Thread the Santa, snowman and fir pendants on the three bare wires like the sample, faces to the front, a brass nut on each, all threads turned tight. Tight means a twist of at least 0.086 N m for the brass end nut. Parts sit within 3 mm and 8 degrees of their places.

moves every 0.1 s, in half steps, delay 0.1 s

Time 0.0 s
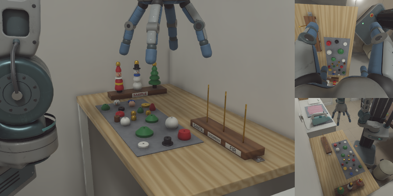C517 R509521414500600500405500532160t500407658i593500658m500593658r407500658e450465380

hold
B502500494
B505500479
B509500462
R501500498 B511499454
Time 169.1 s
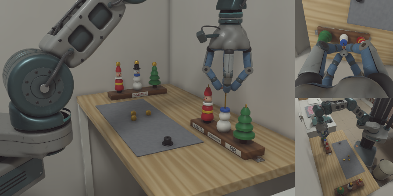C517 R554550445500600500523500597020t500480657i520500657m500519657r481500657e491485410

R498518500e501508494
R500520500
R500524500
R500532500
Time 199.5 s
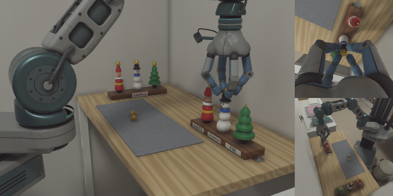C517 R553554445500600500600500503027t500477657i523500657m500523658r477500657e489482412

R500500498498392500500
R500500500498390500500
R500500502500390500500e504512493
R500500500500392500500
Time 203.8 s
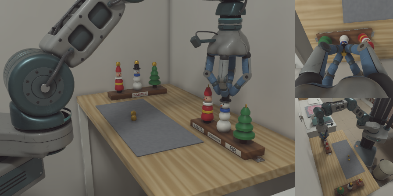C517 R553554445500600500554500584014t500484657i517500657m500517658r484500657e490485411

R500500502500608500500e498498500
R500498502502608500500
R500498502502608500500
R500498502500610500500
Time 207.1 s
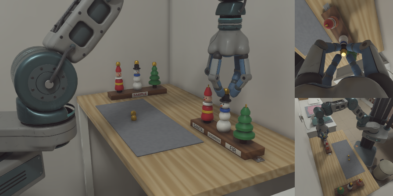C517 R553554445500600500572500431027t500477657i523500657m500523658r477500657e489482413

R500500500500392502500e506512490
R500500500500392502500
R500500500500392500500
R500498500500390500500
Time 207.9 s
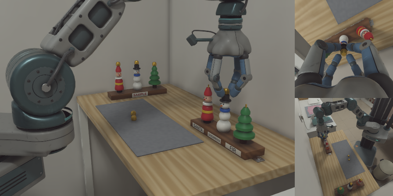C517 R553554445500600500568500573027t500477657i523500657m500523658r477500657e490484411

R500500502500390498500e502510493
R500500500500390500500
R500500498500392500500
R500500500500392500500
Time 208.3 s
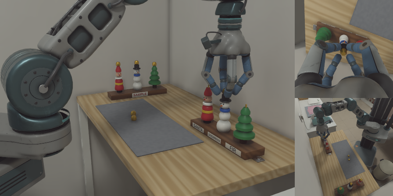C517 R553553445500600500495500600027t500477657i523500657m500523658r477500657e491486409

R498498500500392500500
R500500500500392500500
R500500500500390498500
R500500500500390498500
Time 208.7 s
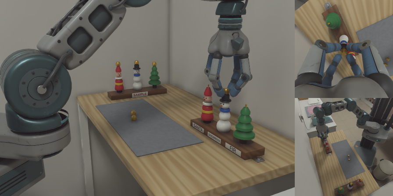C517 R553553445500600500426500567027t500477657i523500657m500523658r477500657e491487409

R500500500500392500500
R500500500500398500500
R500500500500434500500e503510497
hold
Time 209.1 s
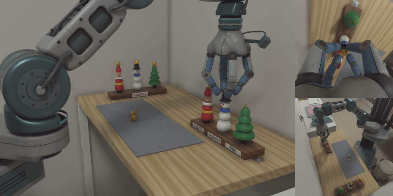C517 R554554445500600500400500496027t500477657i523500657m500523658r477500657e491488408

hold
Rt500504500i495500500m500494499r504500500
hold
Rt500504500i495500500m500494500r504500500
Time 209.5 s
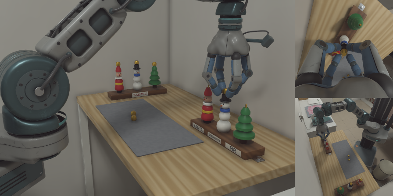C517 R553553445500600500401500485025t500478657i522500658m500522658r478500657e492489408

Rt500504500i495500500m500495500r505500500
Rt500504500i499500500m500501500
Rt500504500r505500500
Rt500503499i493500497m500493497r505500498
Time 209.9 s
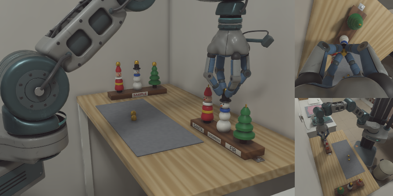C517 R553553445500600500401500485016t500482658i518500658m500518658r483500658e492489408

Rt500510494i481500490m500481491r515500491
Rt500513492i476500486m500476487r520500487
Ri477500487m500478488
Rr519500489
Ri478500488
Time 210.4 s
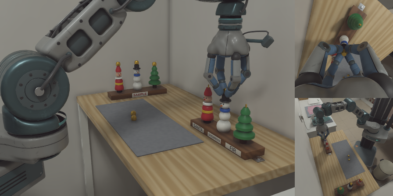C517 R553554445500600500401500485013t500484656i517500657m500516657r485500657e492489408

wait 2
R500498500500544500500
R500498500500588500500
R500498500500606500500i477500486m500478487r520500488e499492502
R500498500500608500500t500514492i474500484m500475485r523500486
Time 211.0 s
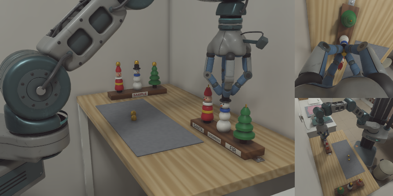C517 R553554445500600500403500525013t500484656i517500657m500516657r485500657e491488409

R498498500500610500500t500516491i472500482m500472483r525500484e498498500
R498498500500610500500t500517490i470500481m500471482r527500483
R498498500500608500500
R498498500500608500500r527499483
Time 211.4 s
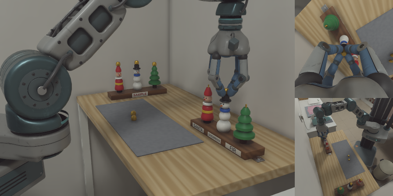C517 R553554445500600500450500587012t500484656i516500657m500516657r485500656e491487409

R499498502500610500500e499496504
R499498502500610500500
R499498502500608500500
R500498502500608500500
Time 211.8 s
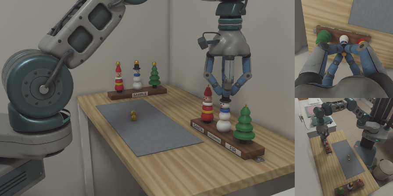C517 R553554445500600500527500596012t500484656i516500657m500516657r485500657e490486410

R500498502500608500500i471499481r527499482
R500498502500610500500e501498504
R500498502500610500500
R500498502500608500500i471499482r527499483
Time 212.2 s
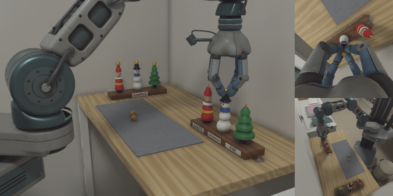C517 R553554445500600500587500549012t500484656i516500657m500516657r485500657e490484411

R500498502500608500500i471499482r527499483
R500498502500610500500i471499482r527499482
R500498502500610500500i471499482r527499482
R500498502500610500500i471499482r527499483e499496502
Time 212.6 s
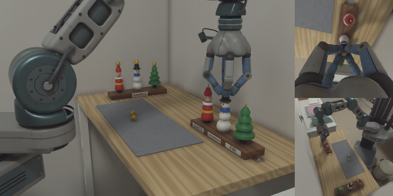C517 R553554445500600500596500472012t500484656i516500657m500516657r485500657e490483412

R500498502500610498500i471498481r527498482
R500498502500610498500i471498481r527498482
R500498502502610500500i471498481r527498482
R500498502502608500500i471498481r527498482
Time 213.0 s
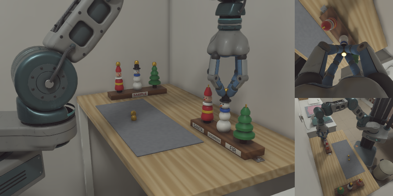C517 R553554445500600499548499412012t500485656i516500657m500516657r485500657e489481414

R500498502500608500500i471498482m501471481r527498482
R500498502500610500500i471498482r527498482e498500507
R500498500500612500500t500516491i471498481m501470480r527498482
R500498500500604500500i471498481r527498482
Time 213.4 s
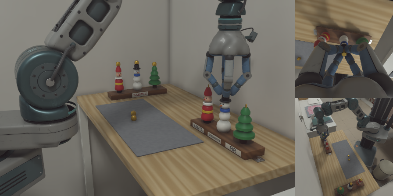C517 R553554445500600500472500404012t500485656i516500657m500516657r484500657e488480415

R500498500500566500500i472498482r528498482
R500498500500526500500i471498482r527498482
R500498500500506500500t500515492i471498482m501469480r527498482
Ri471498482r527498482
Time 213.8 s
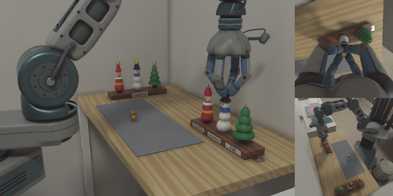C517 R553554445500600500437500422012t500485656i516500657m500517658r485500657e488480417

Ri471498481r527498482
Rt500508496i485499492m500483491r515499492
Rt500500499i500500501m500501500r501500500
Rt500498500i502500500m500502500r498500500
Rt500496500i504500500m500504500r496500500
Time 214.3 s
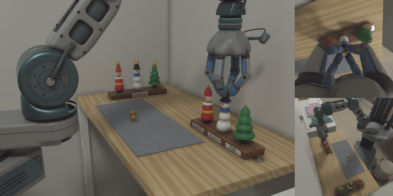C517 R553553445500600500437500422015t500484656i518500658m500518658r483500657e488480417

Rt500491501i509500499m500508500r491500500
Rt500491501i509500499m500508499r491500500
Rt500494501i506500499m500505499r494500500
Ri502500500
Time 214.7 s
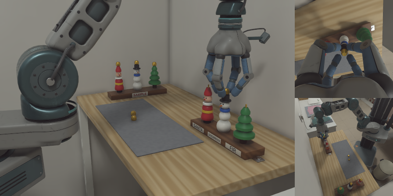C517 R554553445500600500437500422029t500476657i524500657m500525658r476500657e488480417

R498490499
R498470500
R482456509500486500500t500501500i497500499m500497499r502500499
R457458525500464500500t500506498i490500496m500490496r510500496
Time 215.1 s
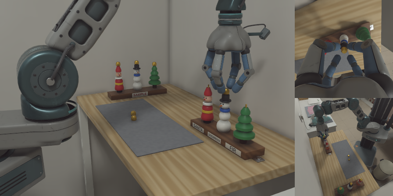C517 R553549445500600500437500422033t500474657i527500657m500527657r474500657e487480417

R431476539500438500500t500502500i496500499m500496499r504500499e455472494
R417500547500416500500t500507497i489500496m500490496r511500496e451472492
R416520543500406500500t500500501i500500501m500501501r499500501e455476493
R420530542500402500500t500497502i505500503m500505503r495500503e462482497
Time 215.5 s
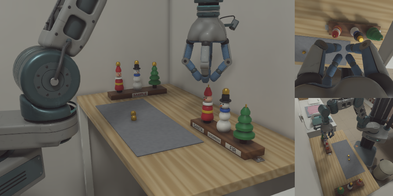C517 R539546454501600500482500402019t500480655i518500655m500518654r482500654e479474416

R426532541500400502500t500495502i507500503e469488499
R429534538500400502500r495500502e475494500
R433536537500402500500e480496501
R435536537500402500500i501500500
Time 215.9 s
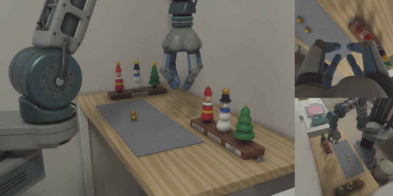C517 R523553463500600500552500414030t500476657i524500657m500524658r476500657e471471416

R435538537500400500500
R435540537500400502500
R435542537500402502500
R433544537500402500500
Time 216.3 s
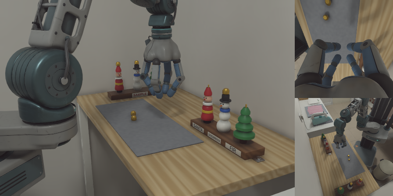C517 R510562471500600500595500470030t500475657i524500657m500525658r476500657e467471418

R431546538500406500500
R431548538500412500500
R438548534500424500500
R447544527500442500500
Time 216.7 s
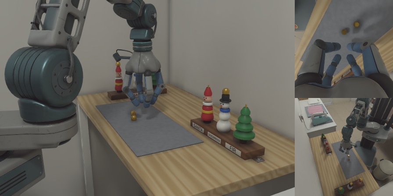C517 R495572479500600500593500536030t500475657i524500657m500525658r476500657e464472423

R462534520500462502500
R476526512500480502500
R487516507e501510506
R495508503
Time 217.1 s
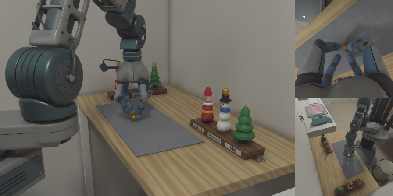C517 R488579482500600500582500558030t500475657i524500657m500525658r476500657e463473428

hold
hold
R502516500
R502530500
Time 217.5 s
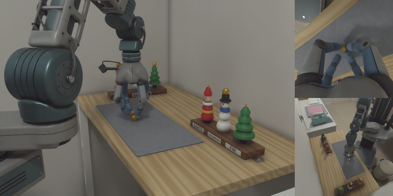C517 R488579483500600500582500557030t500475657i524500657m500525658r476500657e463474428

R502532501
R500522502t500504500i495500500m500494500r505500500
R500512500
Rt500504500m500494500r505500500
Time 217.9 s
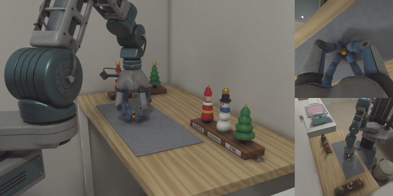C517 R488585483500600500582500557026t500477657i522500657m500522658r478500657e465476431

Rt500505500i495500500m500494499r505500500
Ri495500500m500494499r505500500
Rt500505500i495500500m500494499r505500500
Rt500501499i499500499m500499499r501500499
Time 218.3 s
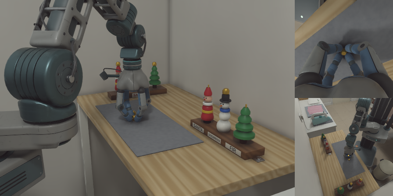C517 R488585483500600500582500557017t500482658i518500658m500517658r482500658e465476431

Rt500503498i494500497m500495497r506500497
R498500500t500505497i492500495m500492495r508500495
R500480500i492500496m500492496r508500496
R503456497500496500500m500493497
R516432488500484500500r507500497
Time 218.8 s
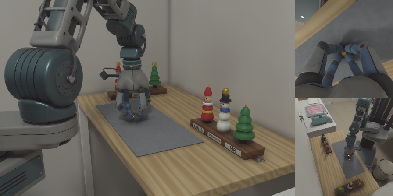C517 R488584483500600500582500557015t500482657i517500657m500516657r483500657e464476430

R531418476500470500500
R553420462500452500500
R568430450500438500500
R578442442498428500500
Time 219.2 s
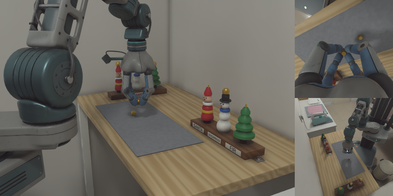C517 R494568478500600501568499573015t500483657i517500657m500516657r483500657e463472421

R584450438498424500500
R586458438500418500500
R588464437500414498500
R589470435500412498500
